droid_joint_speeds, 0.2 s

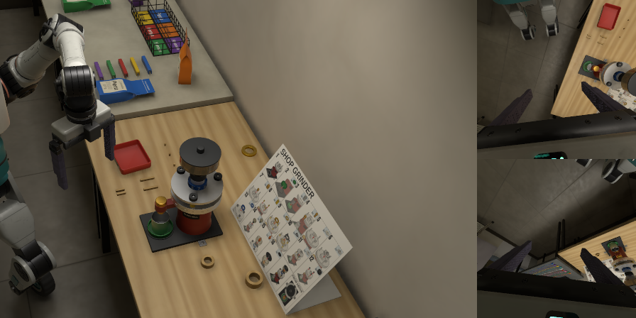R joints 124 60 -72 131 -71 97 -119, 357 -196 393, 48 13 -86, -26 97 0, 128. L joints 141 9 -130 55 -34 101 -147, 501 127 445, 1 0 -100, 0 100 0, 128. Torso joints 311. Base. Camera 1293 -432 1434, -40 60 -70, 76 64 12

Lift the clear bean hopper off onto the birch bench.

[0.03, 0.00, 0.02, 0.02, 0.03, 0.01, 0.03, 0.00, 0.05, 0.03, 0.01, 0.08, 0.00, -0.02, 0.03, 0.00, 0.000, 0.162, 0.000, 0.00]
